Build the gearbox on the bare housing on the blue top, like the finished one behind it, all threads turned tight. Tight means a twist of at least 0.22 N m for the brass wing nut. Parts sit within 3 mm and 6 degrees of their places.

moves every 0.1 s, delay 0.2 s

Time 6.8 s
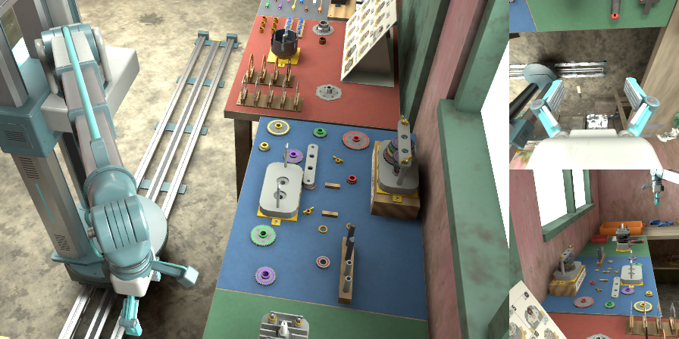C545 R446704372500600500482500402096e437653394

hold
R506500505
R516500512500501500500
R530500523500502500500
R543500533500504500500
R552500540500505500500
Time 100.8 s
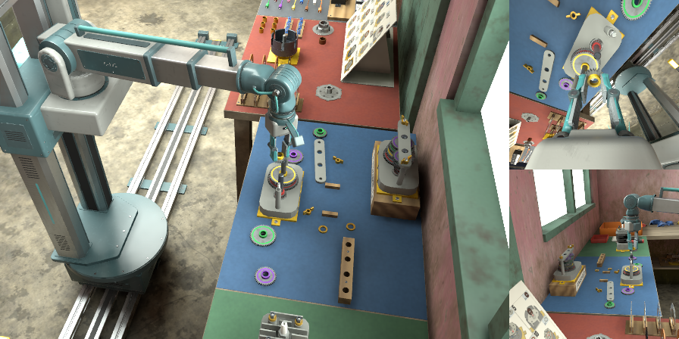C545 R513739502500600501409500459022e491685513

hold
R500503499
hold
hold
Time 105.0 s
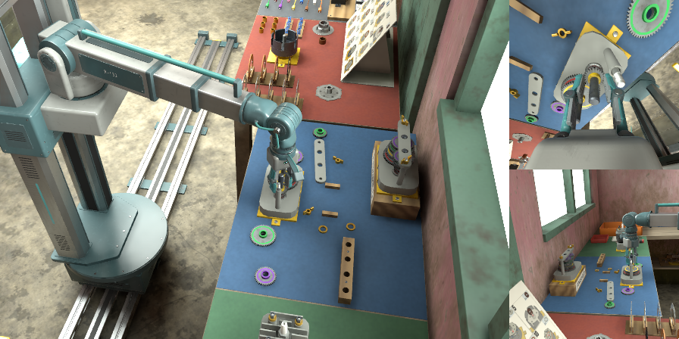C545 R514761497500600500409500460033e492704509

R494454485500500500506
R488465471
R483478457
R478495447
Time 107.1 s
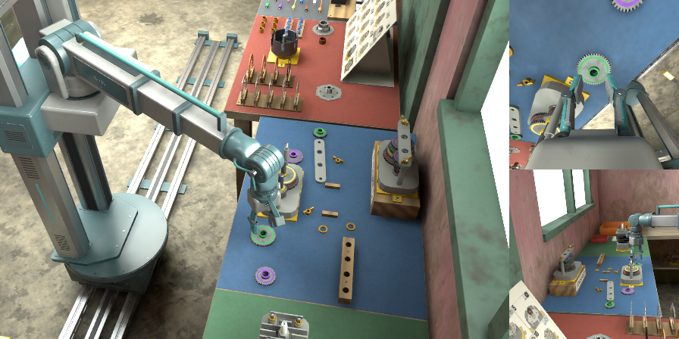C545 R501769467500600500409500460039e482711483

R500515500
R500511500
R500507500
R500504500500500500470
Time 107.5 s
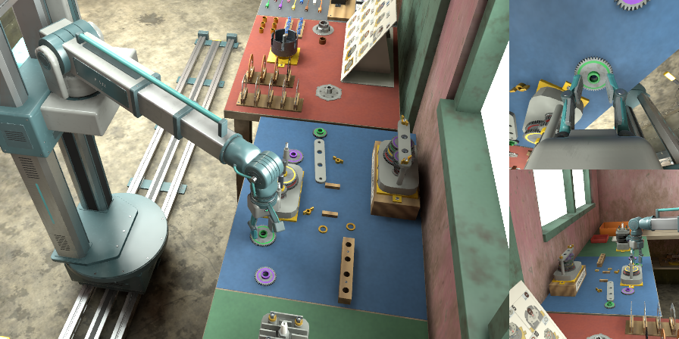C545 R501775467500600500409500460039e482716483

hold
hold
hold
hold
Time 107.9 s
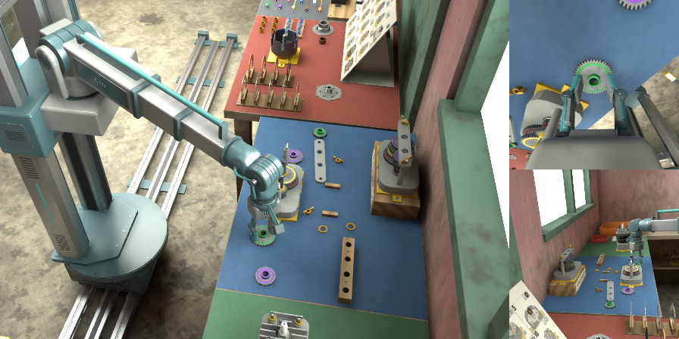C545 R501776467500600500409500460036e482717483

hold
hold
hold
R500489500
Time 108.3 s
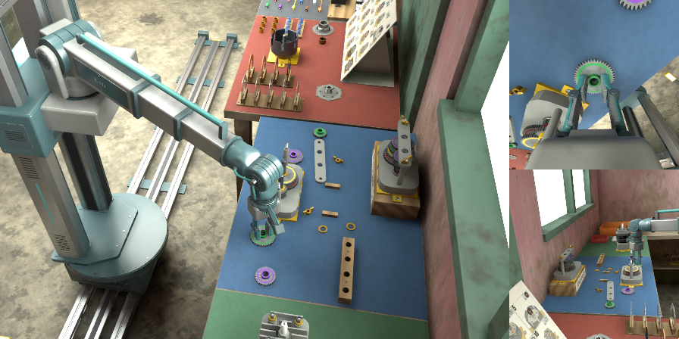C545 R501776467500600500409500460022e482717483

R500476501
R500457501500499500500
R501442502500498500500
R502434505500497500500
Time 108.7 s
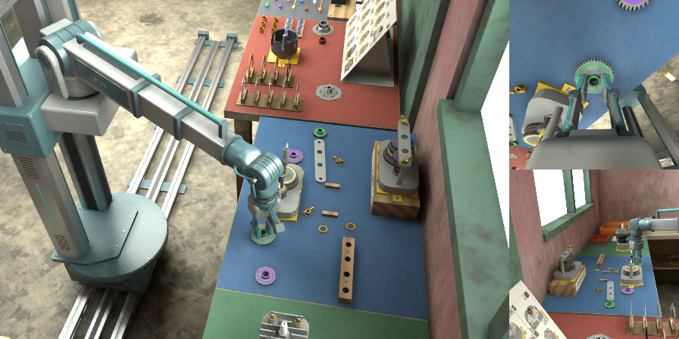C545 R501774467500600500409500460022e482715483

R503431510500496500500
R506435520500496500500
R510441530500496500500
R514455543500496500500
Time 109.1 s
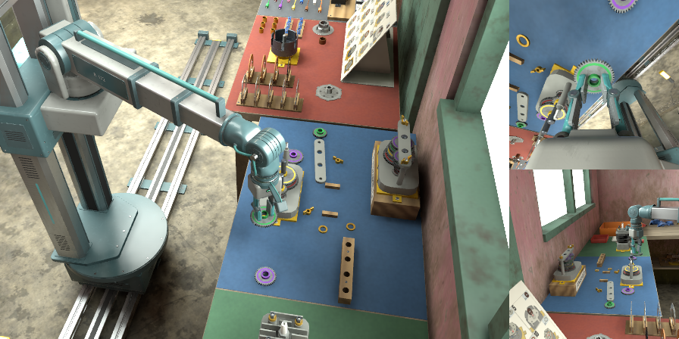C545 R502754468500600500410500457022e483698484

R518468554500496500500
R520484562500496500500
R522496565500496500500
R521506564500496500500
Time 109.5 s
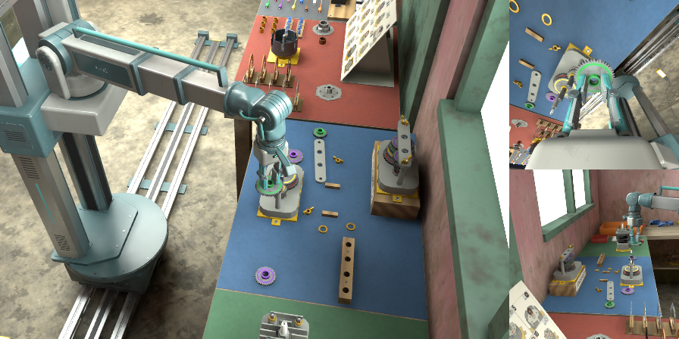C545 R506737481500600500412500453022e486684495

R520512560
R516516548501497500500
R511517535
R507515520
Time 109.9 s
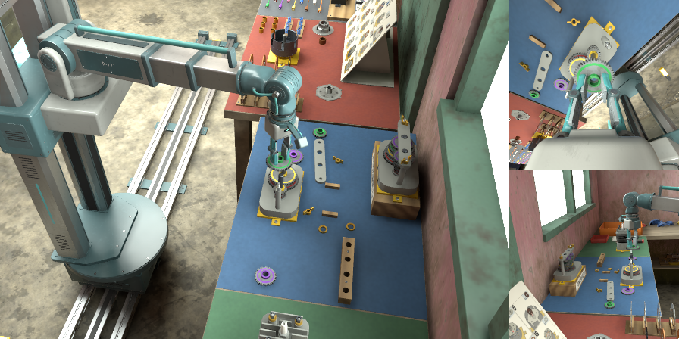C545 R514738502500600499414499449022e492684513

R503511510
R501506503
R500503501
hold
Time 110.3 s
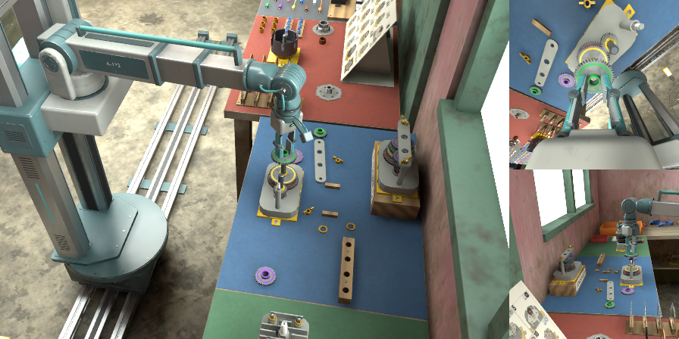C545 R517743511500600500415500447022e494689521

hold
hold
R500504500
R500508500
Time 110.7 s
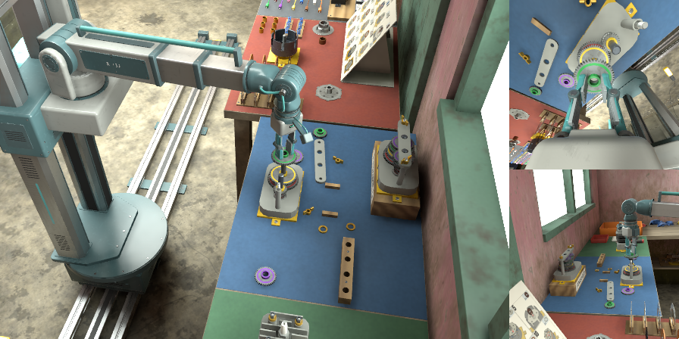C545 R517744511500600500415500448022e494689521

R500510500
R500510500
R500510500
R500511500
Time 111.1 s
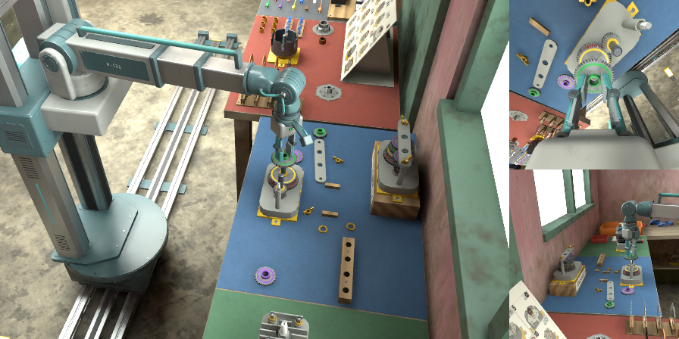C545 R517746511500600500415500447022e494691521

R500512500
R500513500
R500513500
R500513500
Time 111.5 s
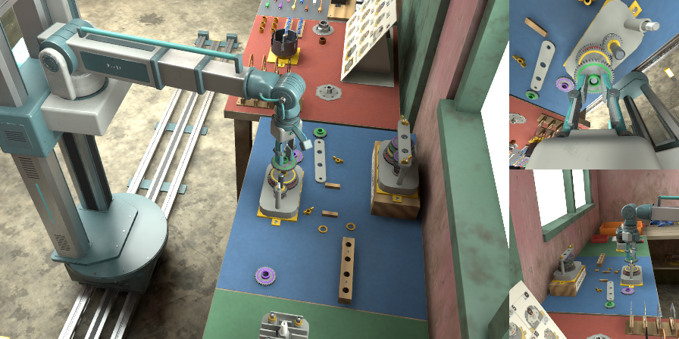C545 R517750511500600500415500447022e494694521

R500516500
R500519500
R500517500
R500511500
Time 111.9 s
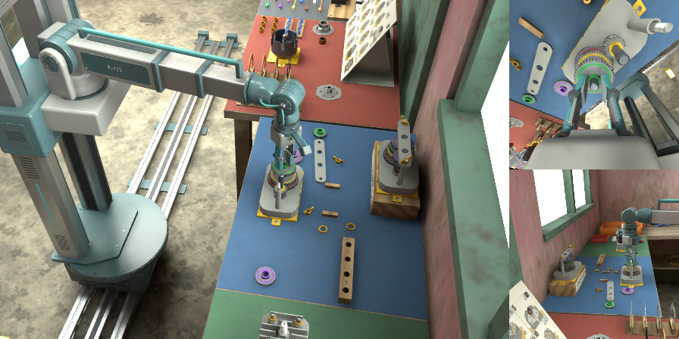C545 R517755511500600500415500447022e494698521

hold
hold
R500502500500499500510
hold
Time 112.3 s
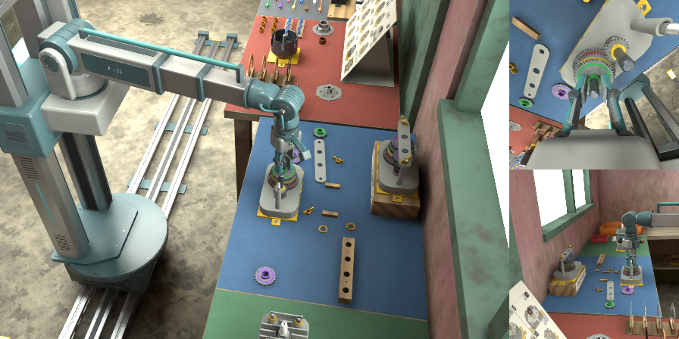C545 R517759511500600500415500447022e494702521

hold
R500499500
R500489500
R500478500
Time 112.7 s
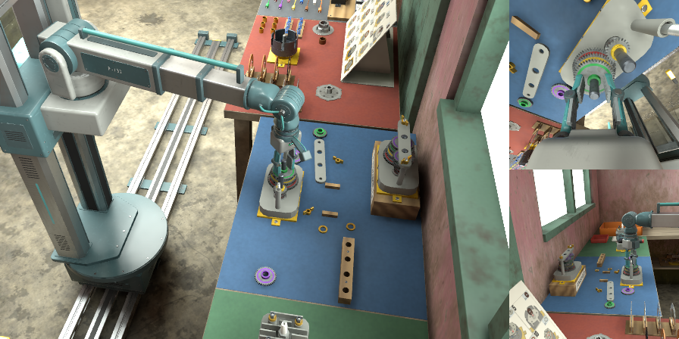C545 R517759511500600500415500447033e494703521

R500464501
R502455504
R507456513
R512463523
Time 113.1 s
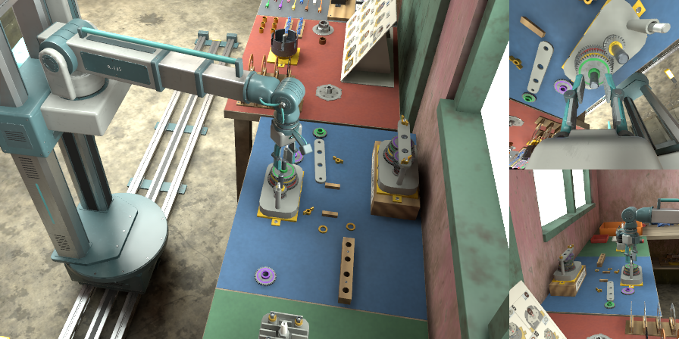C545 R517752511500600500415500447033e494698521

R520478538
R526491549500501500506
R530503556
R531511558
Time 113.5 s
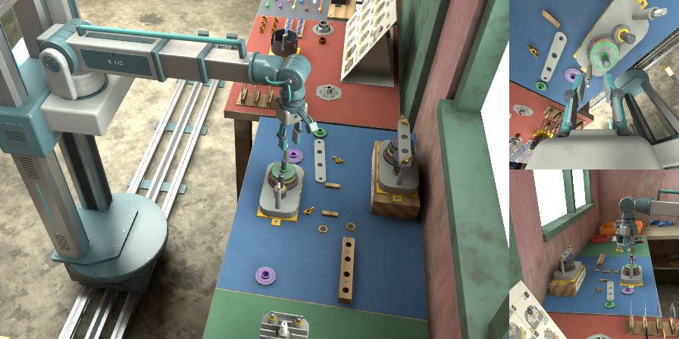C545 R521740519500600500415500447033e497687526

R531517558
R531520557
R531522557
R530523556
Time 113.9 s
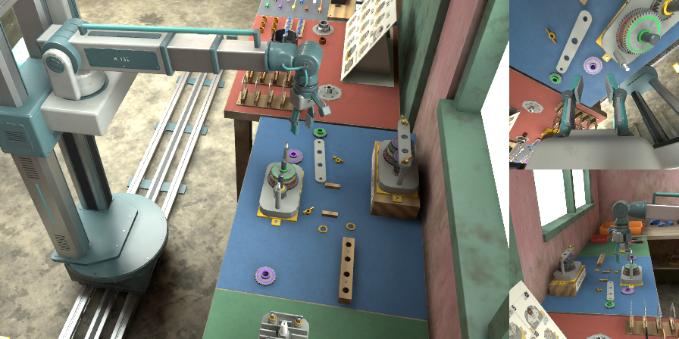C545 R532744538500600500415500448039e507689542

R530526556
R529529554
R526534549
R522537542
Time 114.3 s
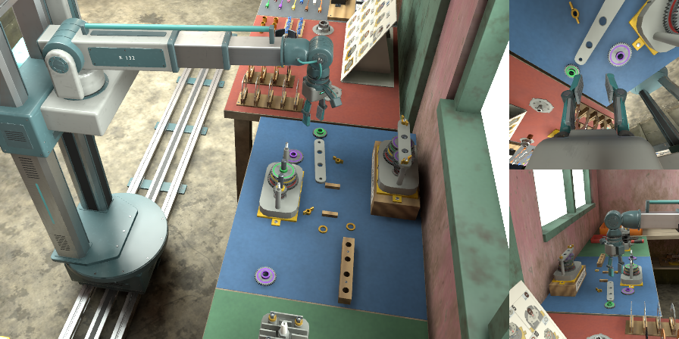C545 R542752556500600500415500448039e517695558

R516536530
R510531519
R505523510
R502515504
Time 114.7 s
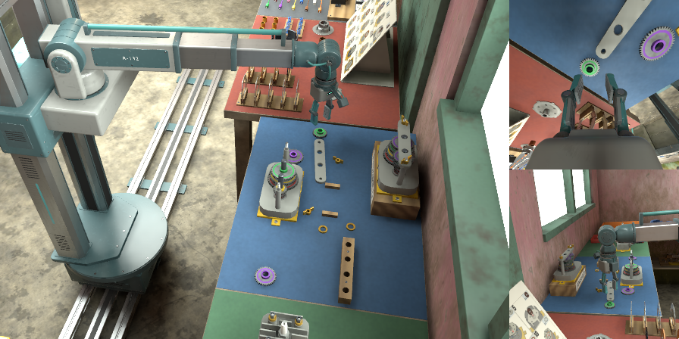C545 R550764569500600500415500448039e524705570

hold
R500503500
hold
hold
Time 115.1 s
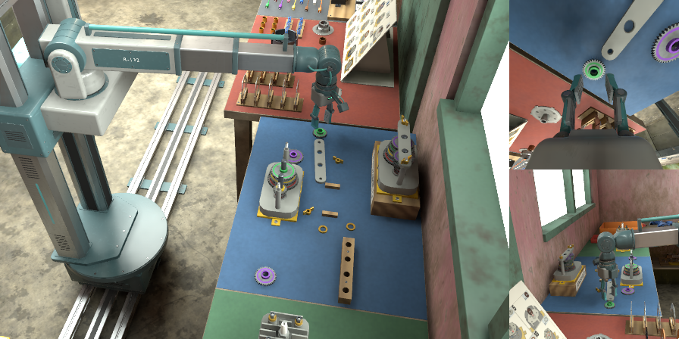C545 R551769571500600500415500448039e526710572

R500506500
R500512500
R500517500
R500518500
R500515500
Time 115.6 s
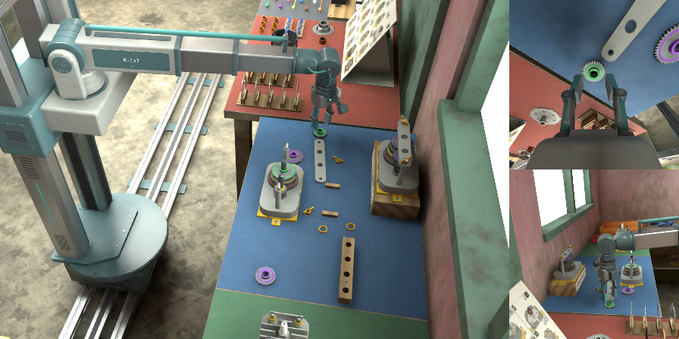C545 R550771571500600500415500448039e526712572

R500512500
R500507500
R500504500500500500471
hold
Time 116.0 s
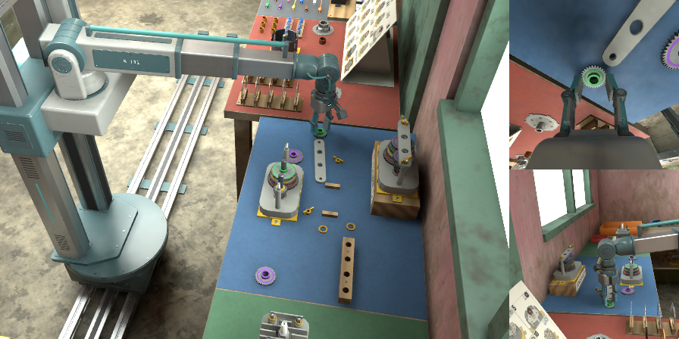C545 R550776571500600500415500448039e526716572

hold
hold
hold
hold
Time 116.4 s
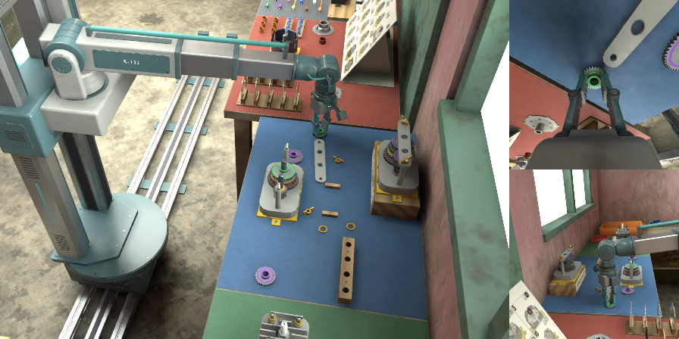C545 R550776571500600500415500448022e526717572

hold
R500488499
R499475497
R496457491
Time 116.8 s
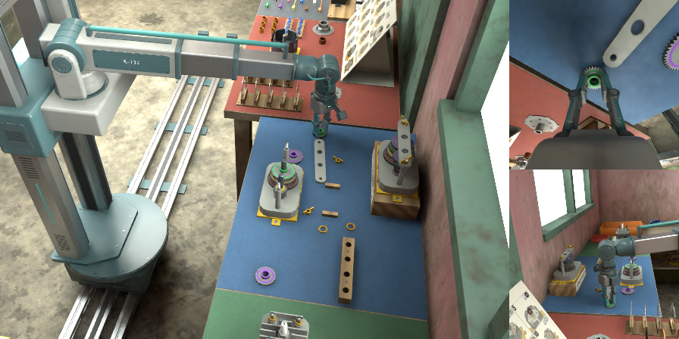C545 R550776571500600500415500448022e526717572

R492445483500501500500
R486442472
R481446462500502500500
R477454452
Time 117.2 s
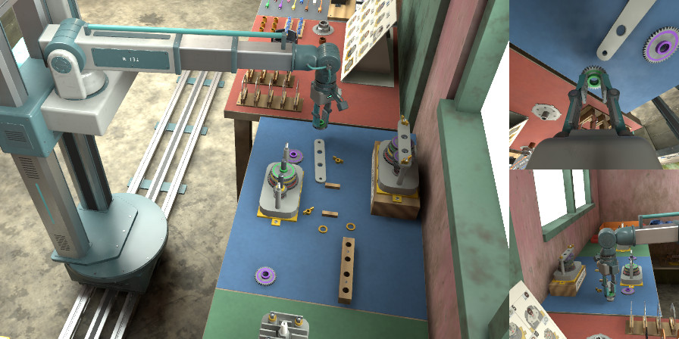C545 R549763568500600500415500448022e525708570

R475462445500502500500
R473470441
R471475439499502500500
R470479438499502500500
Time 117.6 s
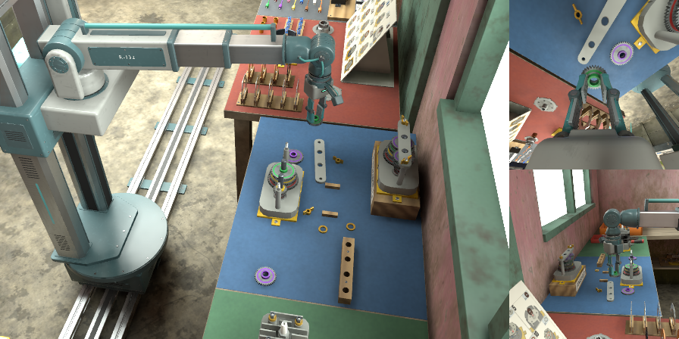C545 R541747552500600501414501450022e518693558

R470480438
R470481437500502501500
R470481437500502501500
R470484436500502500500
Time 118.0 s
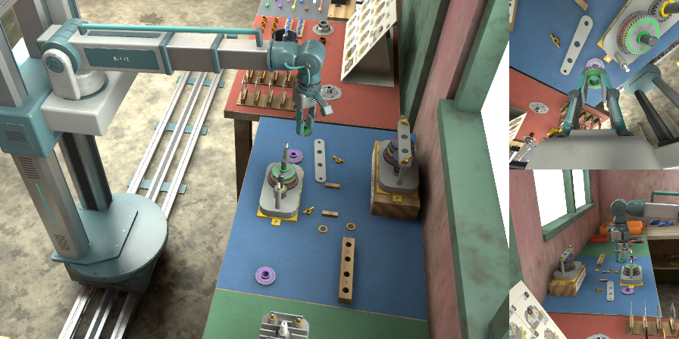C545 R531740532500600500413501451022e508687541

R470489437499502500500
R471498440499502500500
R474507446
R480517459
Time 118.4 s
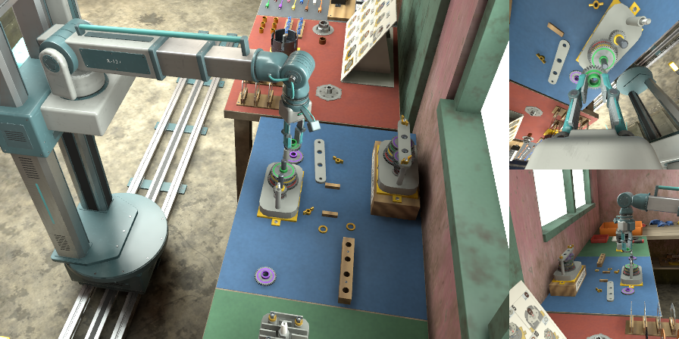C545 R521735511500600501412500453022e499682523

R487523473
R494521486
R497516494
hold
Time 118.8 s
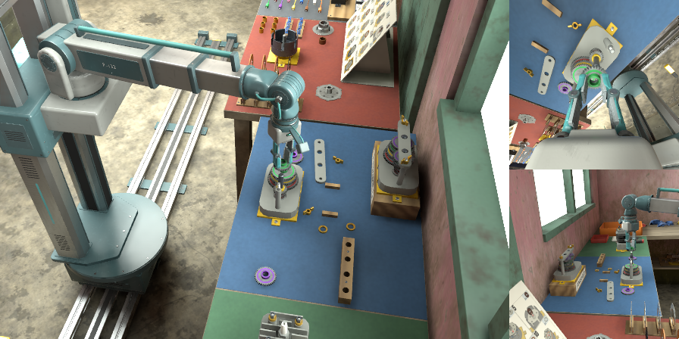C545 R514741498500600500411500454022e493686510

hold
R500501500
hold
hold
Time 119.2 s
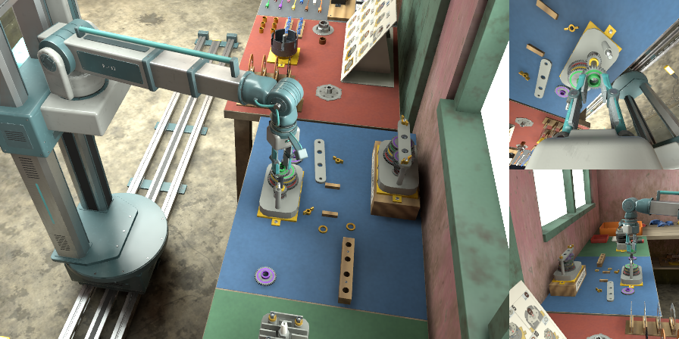C545 R514744497500600500411500454022e492689509

hold
R501504500500501500500
R501508500
R501510500
R500510500
R500510500
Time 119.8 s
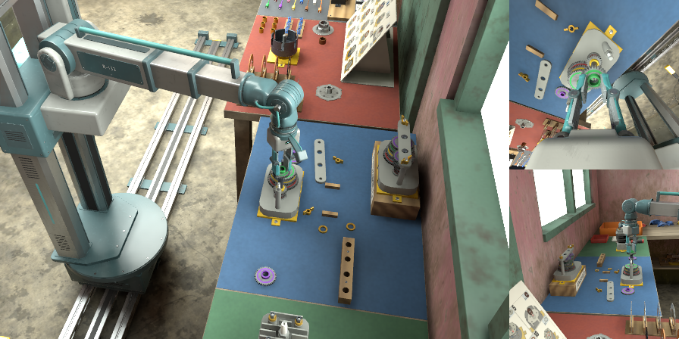C545 R514746497500600500411500455022e492690509

R500512500
R500513500
R500513500
R500513500
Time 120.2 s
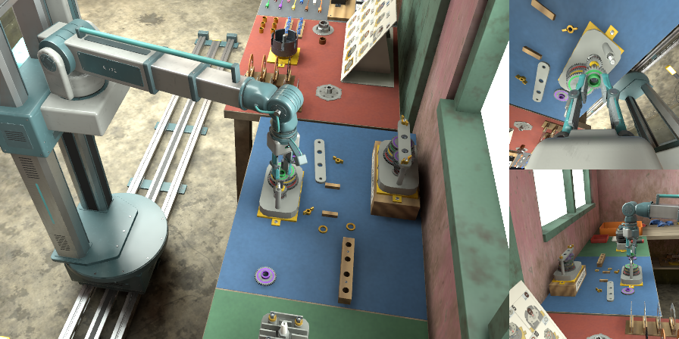C545 R514749497500600500411500455022e492693509

R500514500
R500517500
R500520500
R500517500
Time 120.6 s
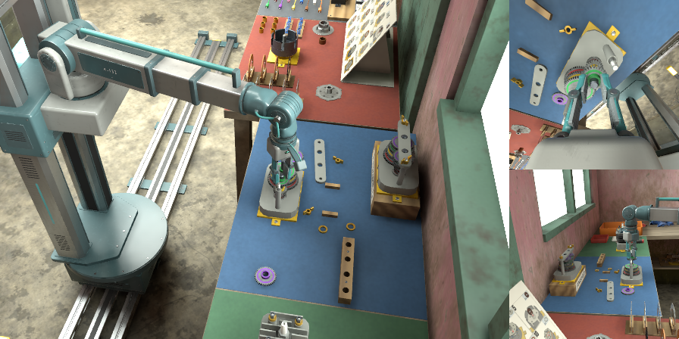C545 R514754497500600500411500455022e492697509

R500511500
R500505500
hold
hold
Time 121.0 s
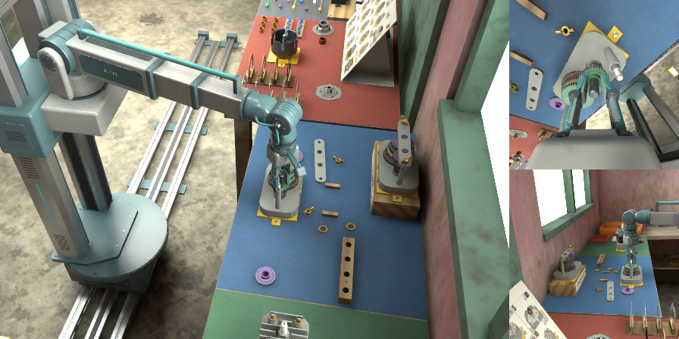C545 R514759497500600500411500455022e492702509

R500502500500500500511
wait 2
R500500500
R500489500
R500475501
R501462504500501500500
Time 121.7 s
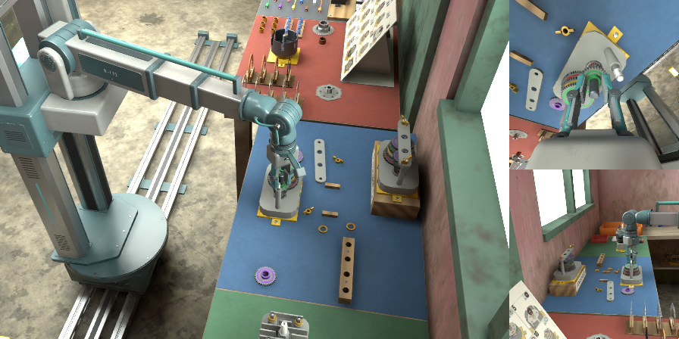C545 R514759497500600500411500455030e492703509

R502457510
R506461526500503500500
R511468544500505500506
R515477559500507500500
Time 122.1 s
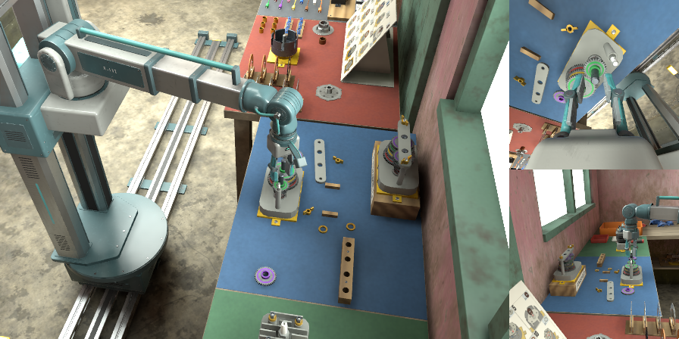C545 R515749498500600500410500455033e493694510

R517486567500508500500
R517496570501509500500
R517506569501509500500
R516522564501509500500
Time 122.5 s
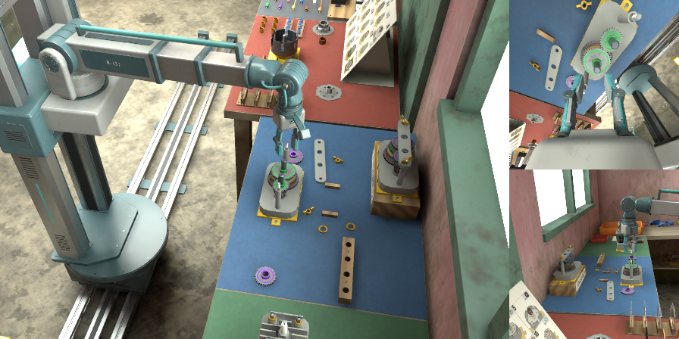C545 R519740515500600499408500462039e496686524

R514537555500509500500
R511552541500509500500
R507560528500508500500
R504556516501506500500
